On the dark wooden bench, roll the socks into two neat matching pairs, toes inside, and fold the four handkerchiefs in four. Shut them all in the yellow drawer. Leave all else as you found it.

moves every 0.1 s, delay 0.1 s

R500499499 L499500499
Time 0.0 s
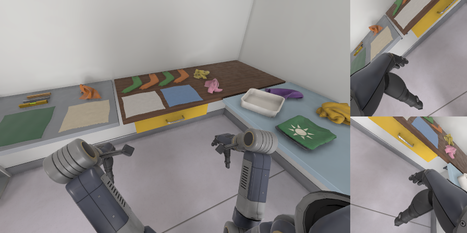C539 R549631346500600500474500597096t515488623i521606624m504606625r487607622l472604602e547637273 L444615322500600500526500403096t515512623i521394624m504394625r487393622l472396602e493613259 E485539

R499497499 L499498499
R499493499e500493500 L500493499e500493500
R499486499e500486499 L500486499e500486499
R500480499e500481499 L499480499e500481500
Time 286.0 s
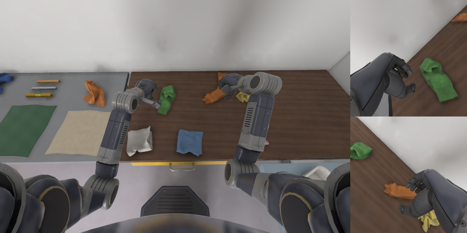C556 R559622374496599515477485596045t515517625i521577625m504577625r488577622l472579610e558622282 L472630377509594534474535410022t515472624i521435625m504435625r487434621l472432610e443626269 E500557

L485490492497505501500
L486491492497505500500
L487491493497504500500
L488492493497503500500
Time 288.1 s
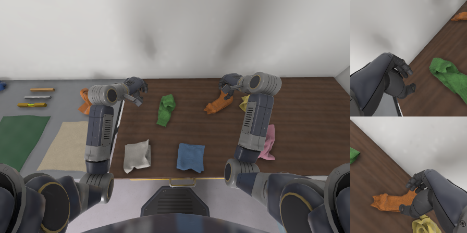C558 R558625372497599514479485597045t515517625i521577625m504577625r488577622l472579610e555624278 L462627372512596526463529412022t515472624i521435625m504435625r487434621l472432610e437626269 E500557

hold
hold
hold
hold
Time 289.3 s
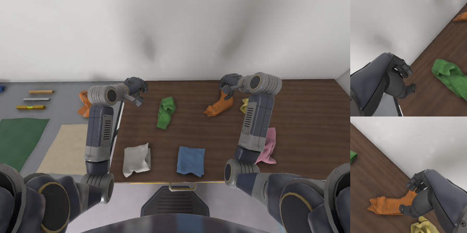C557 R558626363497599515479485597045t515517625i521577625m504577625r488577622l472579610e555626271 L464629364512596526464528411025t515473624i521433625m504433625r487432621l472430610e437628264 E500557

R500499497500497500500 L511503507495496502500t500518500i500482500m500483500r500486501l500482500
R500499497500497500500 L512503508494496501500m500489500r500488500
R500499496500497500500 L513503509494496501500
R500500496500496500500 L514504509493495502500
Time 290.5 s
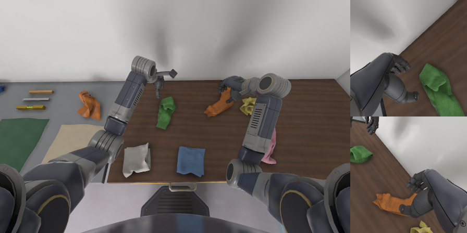C558 R558626358494599514458485590045t515517625i521577625m504577625r488577622l472579610e557626271 L483639377501599484491484402061t515491624i521415625m504415625r487414622l472412610e445611295 E500557

R499499493500493500500 L513511507489491502500
R499499492500493500500 L510511505491492502500
R499499492500493500500 L508511503493494501500
R498499493500493500500 L507510502496495500500
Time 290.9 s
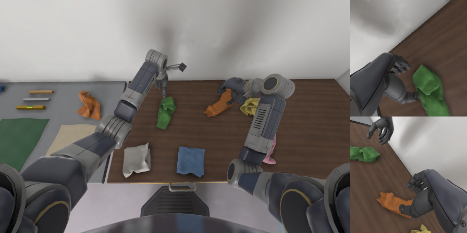C558 R558626355492599513449485585045t515517625i521577625m504577625r488577622l472579610e558626270 L488644379501595469503469405061t515491624i521415625m504415625r487414622l472412610e452603302 E500557

R497499494500494500500 L506510502498495500500
R497499494500494500500 L505509501499495500500
R497500494500495500500 L503509500499496500500
R497500495500496500500 L503508500498497499500
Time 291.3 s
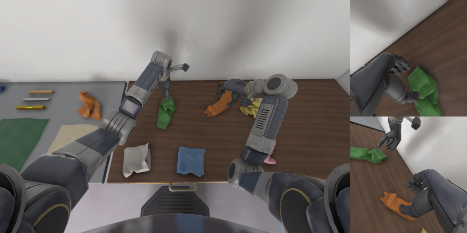C558 R557626353491599512442485580045t515517625i521577625m504577625r488577622l472579610e558626270 L491648380503594466510466407061t515491624i521415625m504415625r487414622l472412610e455601304 E500557

R497499496500496500500 L502506500498497499500
R497499496500496500500 L501505500499497500500
R498499496500497500500 L501505500499498500500
R498499496500497500500 L501505499499498500500
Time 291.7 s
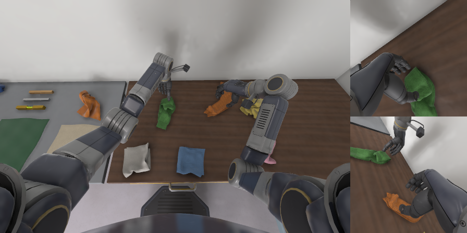C558 R556626351491599512437485576045t515517625i521577625m504577625r488577622l472579610e559626271 L492651381505593463513463408061t515491624i521415625m504415625r487414622l472412610e457599305 E500557

hold
hold
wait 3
L498499499
hold
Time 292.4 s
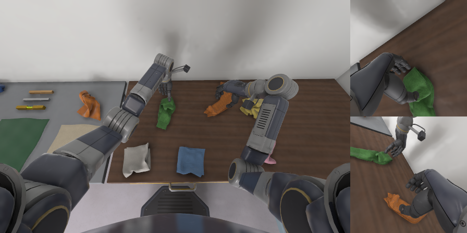C558 R555626351490599512436485575045t515517625i521577625m504577625r488577622l472579610e559626271 L492652381505593463514463408061t515491624i521415625m504415625r487414622l472412610e457599305 E500557

hold
hold
hold
L500501498
L500503498
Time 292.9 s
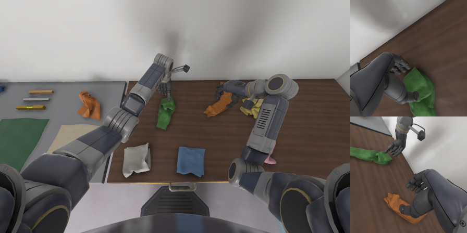C558 R555626351490599512436485575045t515517625i521577625m504577625r488577622l472579610e559626271 L492652381505593463514463408061t515491624i521415625m504415625r487414622l472412610e457599305 E500557

L499504497
L499504497
L499505498
L500505498
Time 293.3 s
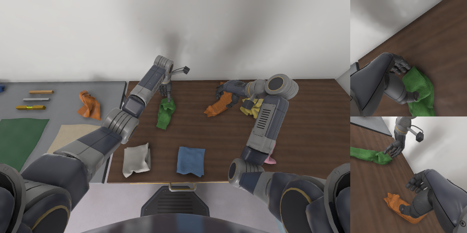C558 R555626351490599512436485575045t515517625i521577625m504577625r488577622l472579610e559626271 L492654380505593463514463408061t515491624i521415625m504415625r487414622l472412610e457600304 E500557

L500505497
L499505497
L499505497
L499505498
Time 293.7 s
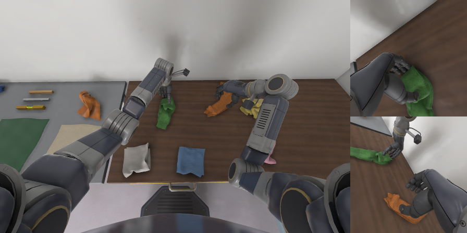C558 R555626351490599512436485575045t515517625i521577625m504577625r488577622l472579610e559626271 L492657379505593463514463408061t515491624i521415625m504415625r487414622l472412610e457601303 E500557

L500505498
L500504498
L500503497
L499502498
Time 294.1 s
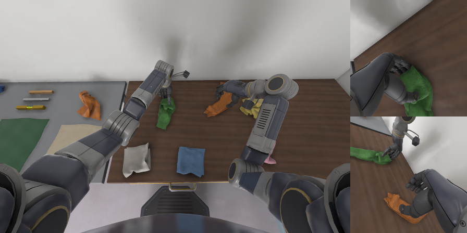C558 R555626351490599512436485575045t515517625i521577625m504577625r488577622l472579610e559626271 L492659379505593463514463408061t515491624i521415625m504415625r487414622l472412610e457602303 E500557

hold
hold
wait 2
L500499498t500490500i500508500m500507500r500508500l500505500
Lt500486500i500512500m500512500r500512500l500510500
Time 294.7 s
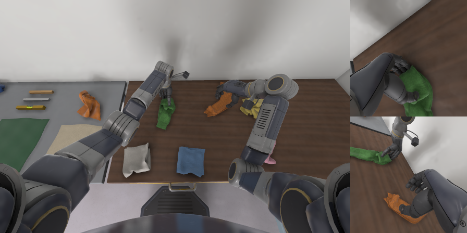C558 R555626351490599512436485575045t515517625i521577625m504577625r488577622l472579610e559626271 L492659379505593463514463408057t515489624i521417625m504417625r487416622l472414610e457602303 E500557

L499500498t500487500i500512500m500512500r500512500l500509499
Lt500490500i500512500m500512500r500512500l500509499
Lt500491500i500512500m500511500r500512500l500510500
Lt500491500i500506500m500510500r500510500l500512500
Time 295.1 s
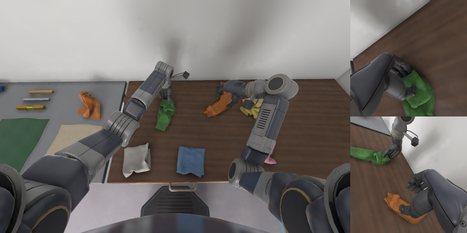C558 R555626351490599512436485575045t515517625i521577625m504577625r488577622l472579610e559626271 L492660379505593463514463408026t515474624i521433626m504433625r487432622l472428609e457602303 E500557

Lt500498500i500506500m500505500l500505500
Lt500497500m500503500l501505500
Lt501497499i500503499r500504500l501505500
Lt502481494i499510496m500505498r500506500l500507500
